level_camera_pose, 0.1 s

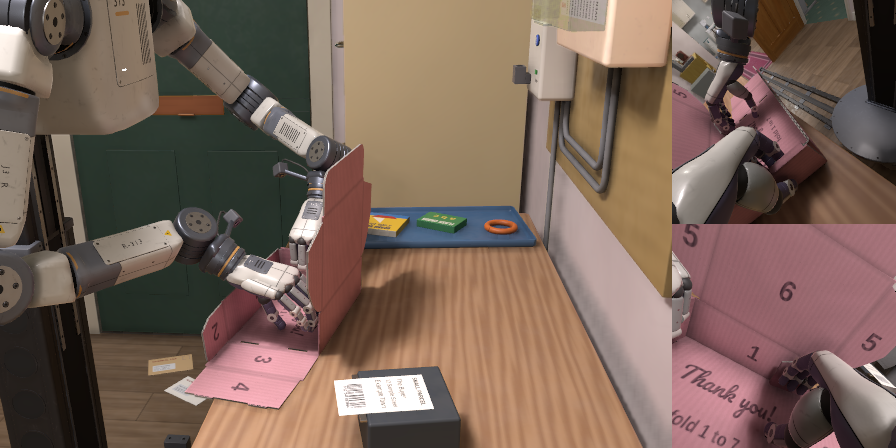R -76 531 1023, 34 94 7, 90 -30 -32, 49, tips 15 14 125, 21 79 125, 4 79 125, -12 80 122, -28 82 110. L -64 526 1215, 4 100 6, 38 -7 92, 3, tips 17 -37 124, 21 -55 124, 5 -55 123, -12 -54 120, -27 -56 109. Base. Camera 1331, -1 34 94, 100 2 0
R481633506534594507590470468049t500500500i500500500m500500500r500500500l500500500 L484631554504600506538493592003t500500500i500500500m500500500r500500500l500500500 B500500500

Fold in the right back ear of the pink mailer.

R480632505533594508591471469050m500502500r500499500l500499500 L484633554504600506538493592000t503468484i498522488m500507496r501505498
